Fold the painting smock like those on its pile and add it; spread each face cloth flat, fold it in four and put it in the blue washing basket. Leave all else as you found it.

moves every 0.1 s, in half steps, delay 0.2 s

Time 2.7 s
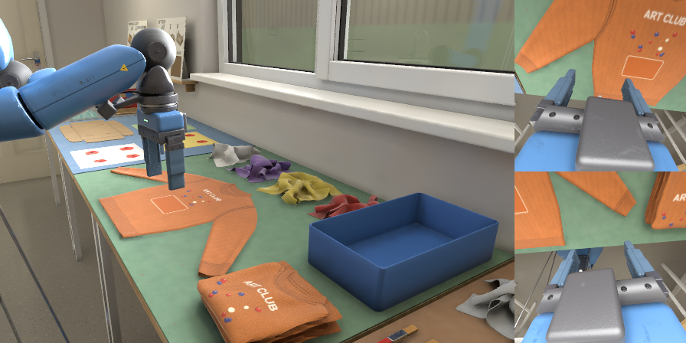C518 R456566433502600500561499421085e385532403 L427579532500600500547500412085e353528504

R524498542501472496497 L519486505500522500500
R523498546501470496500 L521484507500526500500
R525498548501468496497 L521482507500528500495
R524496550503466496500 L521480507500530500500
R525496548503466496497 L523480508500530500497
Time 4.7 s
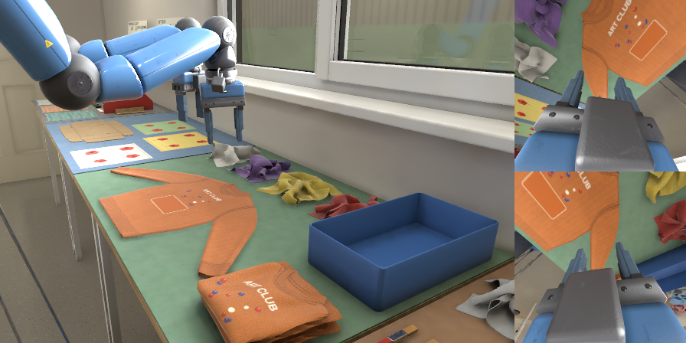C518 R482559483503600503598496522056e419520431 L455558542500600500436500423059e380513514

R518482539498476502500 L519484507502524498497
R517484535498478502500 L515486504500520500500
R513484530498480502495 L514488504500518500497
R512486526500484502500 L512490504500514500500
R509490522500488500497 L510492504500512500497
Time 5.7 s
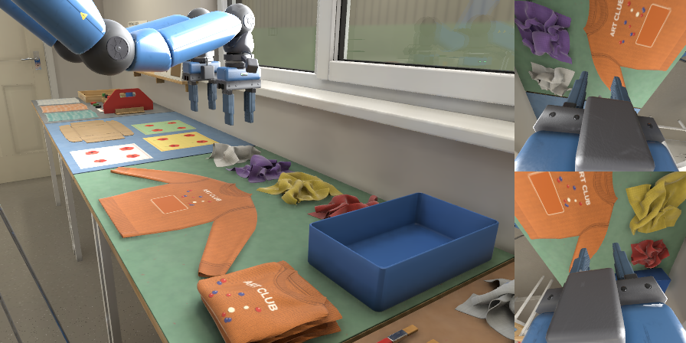C518 R489552499500600500585500552045e431507445 L462552544500600500415500447045e388506516

hold
hold
R498500500
R496500499 L498498502
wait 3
R500502500 L498502498
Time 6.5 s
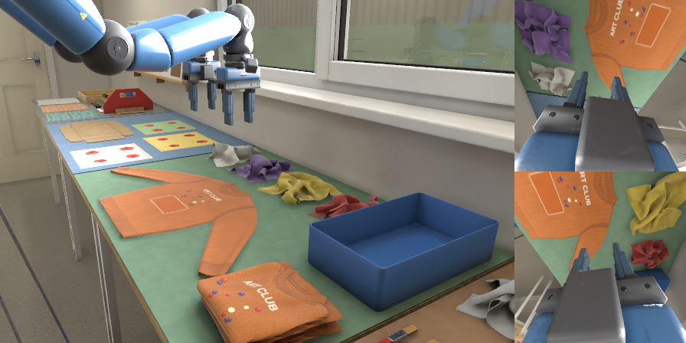C518 R489553499500600500585500552045e431507445 L462552544500600500415500447045e388506517

R500510500e500510500 L498512498e498514498
R500524500e500526500 L500524500e500528500
R500536500e500538500 L500536500e500540500
R500544500e500542500 L500544500e498542500
R500550500e498542500 L500550500e498542500
R498550500e498542500 L500550500e498542500
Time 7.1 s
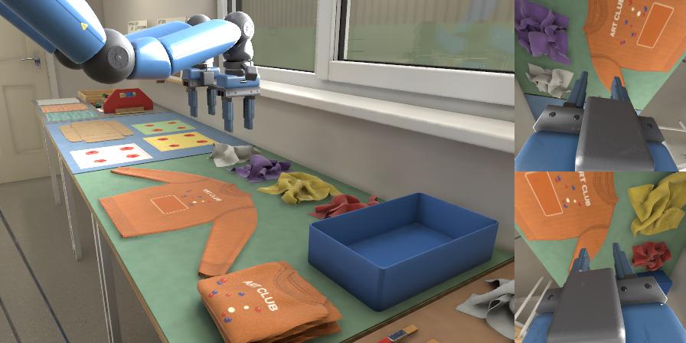C518 R489558499500600500585500552045e431512445 L462557544500600500415500447045e388511516

R498542500e500540500 L500542500e498542500
R500538500e500540500 L500538500e500542500
R500538500e500540500 L500538500e500542500
R500540498e500540500 L500540500e498542500
R500538498e500540500 L500540500e498542500
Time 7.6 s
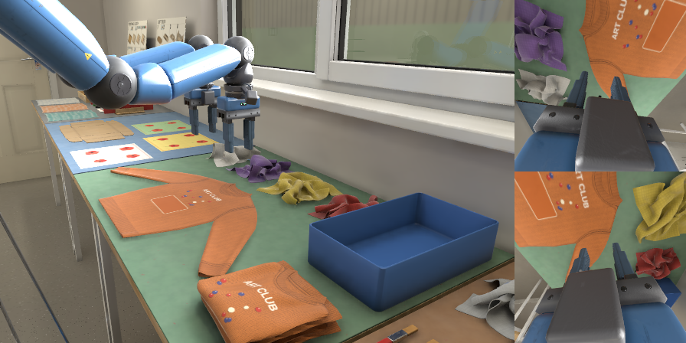C518 R489571499500600500585500552045e431523445 L462571544500600500415500447045e388523516

R500540500e500540500 L498542500e498542500
R500538500e500538502 L498538500e498542500
R498536500e500538502 L500536500e500540500
R500538500e500540500 L500538500e500540500
R500540500e500540500 L500538500e500542500
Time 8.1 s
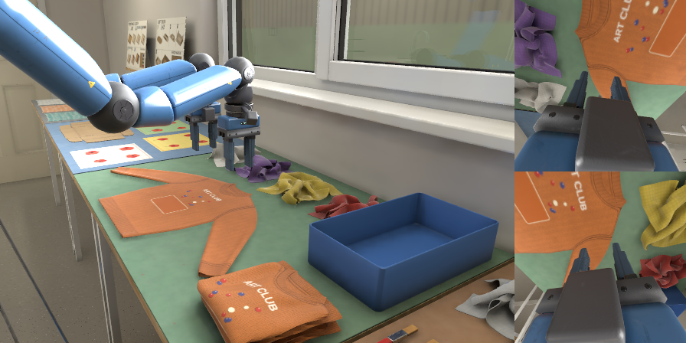C518 R489582499500600500585500552045e431535445 L462582544500600500415500447045e387534516

R500532500e502540502 L500532500e500542500
R500518500e502530502 L500518500e500532500
hold
hold
hold
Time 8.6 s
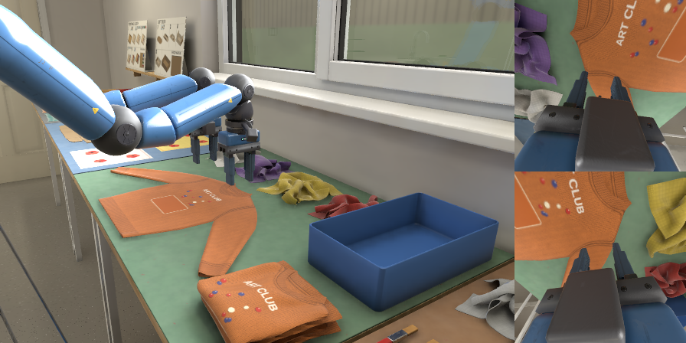C518 R489591499500600500585500552045e431545445 L462591544500600500415500447045e388545516

hold
hold
R500510500 L502510500
R500518502 L504518503
R502528502 L504528503
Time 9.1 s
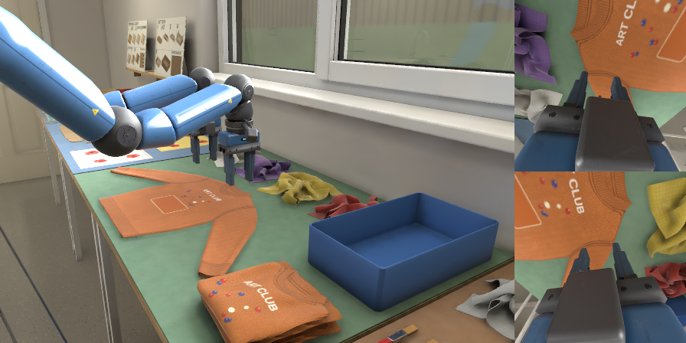C518 R489591499500600500585500552045e431545445 L462591544500600500415500447045e388545516

R503536505 L505538505
R505540505 L505542505
R505538505 L507538505500502498500
R504530503 L505530505
R502520502 L504520503
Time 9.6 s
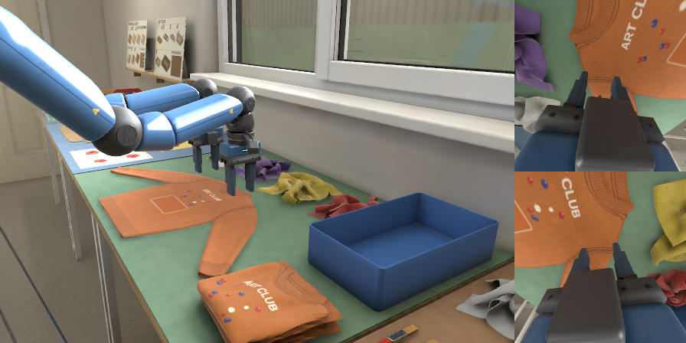C518 R490599500500600500585500552045e431545446 L463599545500600500415500447045e388544517

R500510500 L500510500
R500502500
hold
hold
hold
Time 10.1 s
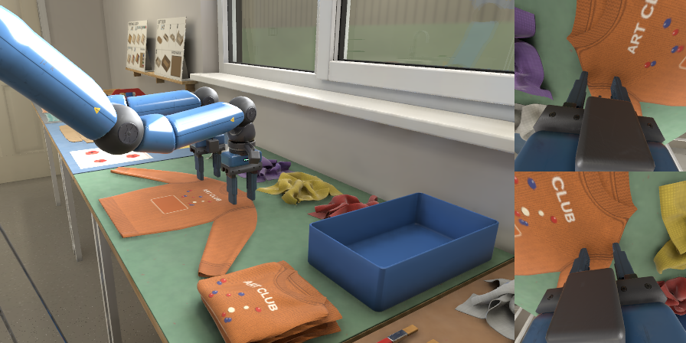C518 R490605500500600500585500552045e432544446 L464604546500600500415500448045e389543517

R500502500 L500504500
R500506500 L500506500
R500506500 L500506500
R498506500 L500506500
R498506500 L500506500
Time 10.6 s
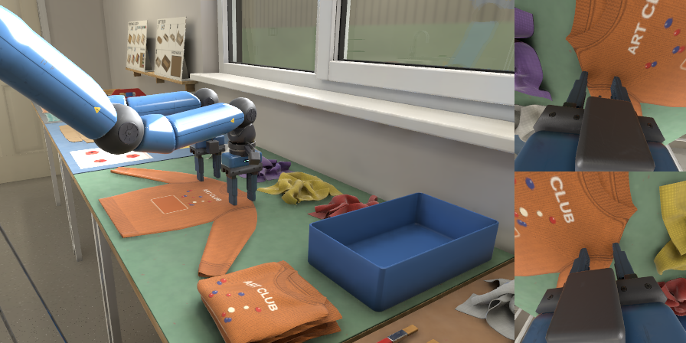C518 R490605500500600500585500552045e432544446 L464605546500600500415500448045e389543517

R500506500 L500506500
R500506500 L500506500
R500506500 L500506500
R500506500 L500506500
R500500500 L500500500
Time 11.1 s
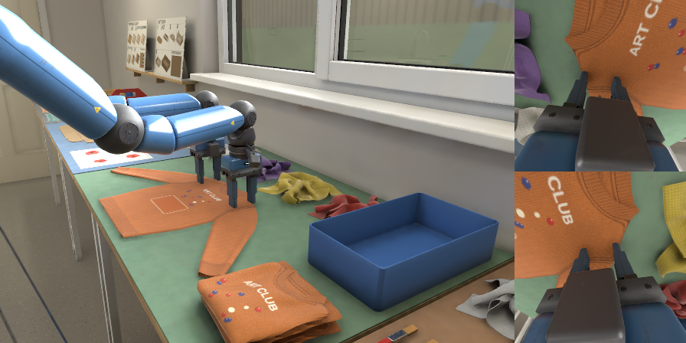C518 R490607500500600500585500552045e432544446 L464607546500600500415500448045e389543517

R498498500 L498496500
hold
hold
hold
hold
hold
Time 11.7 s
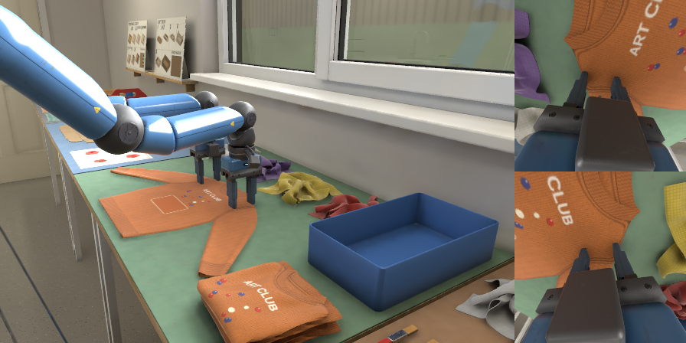C518 R490607501500600500585500552045e432544446 L464607546500600500415500448045e389543517

L498502500
R498502500 L498504500
R498504500 L500506500
R500504500 L500506500
R500504500
R500504500500500500493 L500506500500500500493
R500506500
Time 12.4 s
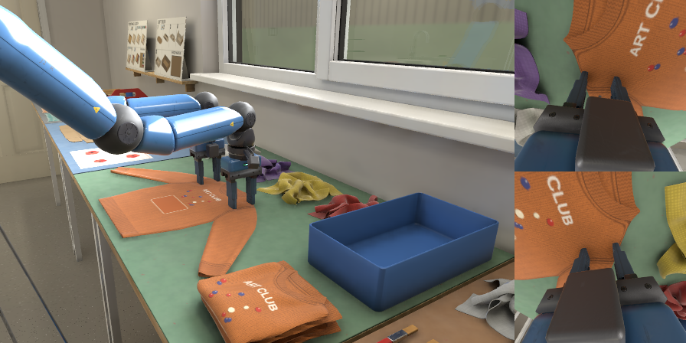C518 R490608501500600500585500552045e432544446 L464608546500600500415500448045e389543517

R500506500500500500491 L500506500500500500491
hold
L500508500
hold
R500506500500500500494 L500506500500500500494
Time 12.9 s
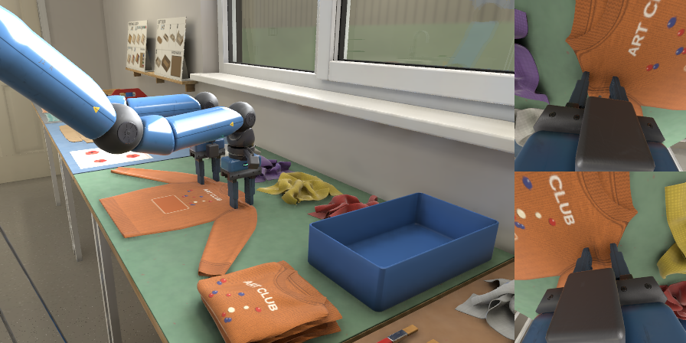C518 R490608501500600500585500552036e432544446 L463608546500600500415500448036e389543518

hold
L500506500500500500497
hold
hold
hold
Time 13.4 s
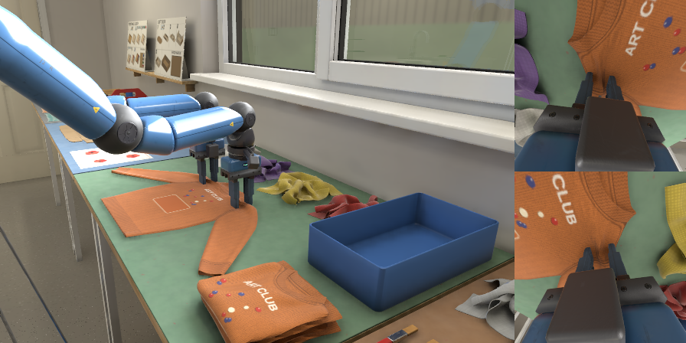C518 R490608501500600500585500552031e432544446 L463608546500600500415500448028e389543518

hold
hold
L502506502500500500503
hold
L500506500
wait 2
L500506500500500500497
hold
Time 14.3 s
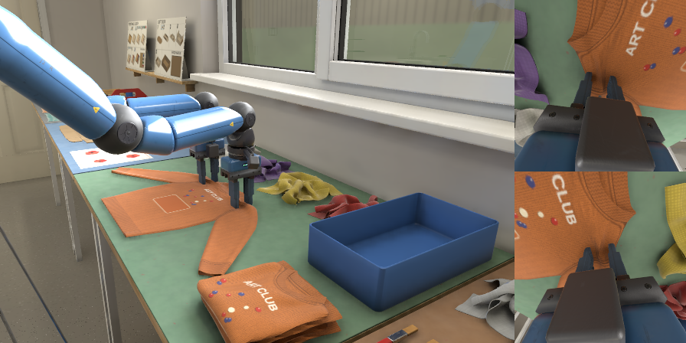C518 R490608501500600500585500552031e432544446 L463608546500600500415500448031e389543518

hold
R500508500 L500508500500500500509
hold
R500506500 L500506500
hold
hold
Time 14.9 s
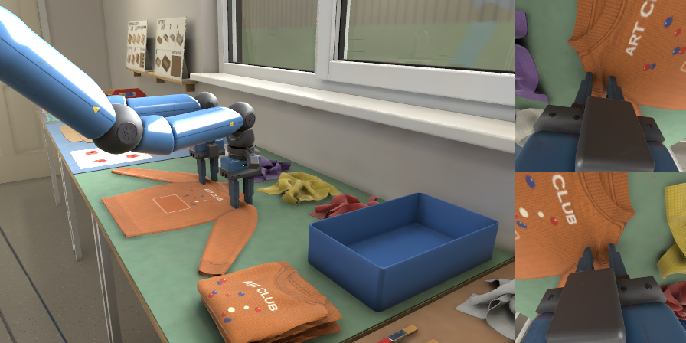C518 R490608501500600500585500552031e432544446 L463608546500600500415500448030e389543518

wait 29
R500508500500500500490 L500508500500500500493
R500506500500500500490
R500506500498500500490 L500506500500500500492
hold
hold
hold
